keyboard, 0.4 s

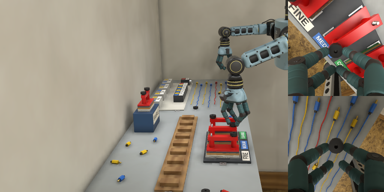R 482 463 2512, 0 100 0, 98 0 21, 22, tips 19 -19 131, 19 20 131, -19 13 129, -19 -13 130. L 327 493 1511, 0 100 -1, -68 1 73, 21, tips 19 18 131, 19 -19 131, -19 -7 127, -19 7 127. Base. Camera 596, -2 24 97, 100 6 0

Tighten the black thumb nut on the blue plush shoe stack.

R> x16 L> d2 s15 e47 x16 thumb 0 -1 0 index 0 2 0 middle 0 1 0
